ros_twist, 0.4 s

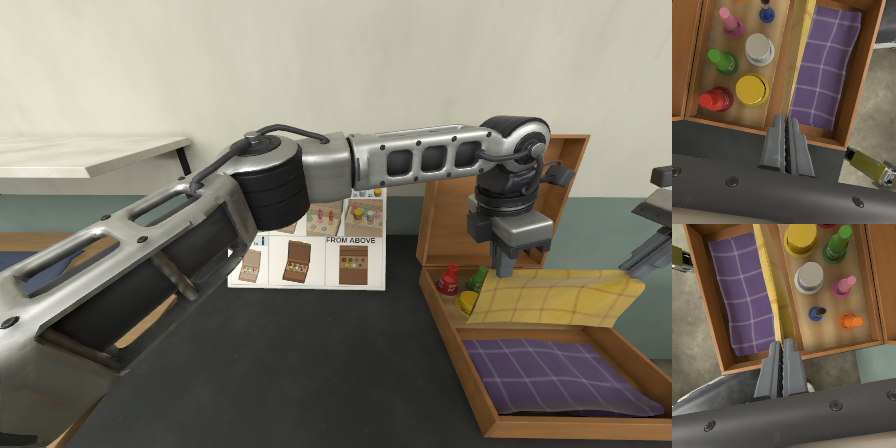R 524 -384 204, -8 32 -95, 97 24 0, 2. L 472 -172 203, 8 -31 -95, -97 -24 0, 2. Base. Head 15 30. Camera 127 23 453, 84 22 -50, 25 -97 0

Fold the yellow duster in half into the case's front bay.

right_twist: {linear: {x: 0.010, y: 0.001, z: -0.065}, angular: {x: 0.00, y: 0.00, z: 0.00}}
right_gripper: {position: 0.000}
left_twist: {linear: {x: 0.008, y: 0.001, z: -0.065}, angular: {x: 0.00, y: 0.00, z: 0.00}}
left_gripper: {position: 0.000}
cmd_vel: {linear: {x: 0.000, y: 0.000}, angular: {z: 0.000}}
head: {pan: 0.00, tilt: 0.00}
